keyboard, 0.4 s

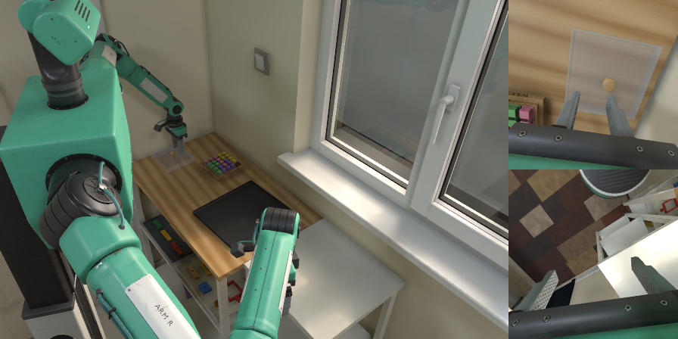R 52 835 638, 0 100 0, -25 0 97, 110. L -338 1059 1570, 0 100 0, -62 0 78, 40. Base. Camera 1129, 0 60 80, 100 0 0

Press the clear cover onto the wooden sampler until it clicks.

L> a36 f1 w4
